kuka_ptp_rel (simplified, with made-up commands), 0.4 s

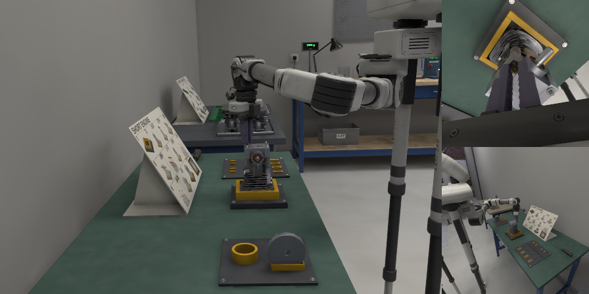R joints -60 94 78 121 81 98 159, 646 -6 1009, 0 0 -100, -66 -75 0, 9. Torso joints 665. Base. Camera 666 1247 1290, 5 -97 -23, -100 -4 -4

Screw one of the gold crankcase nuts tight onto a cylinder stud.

PTP_REL {A1 -0.05, A2 0.21, A3 0.23, A4 0.01, A5 -0.07, A6 -0.29, A7 -5.66}
GRIP(24.2)
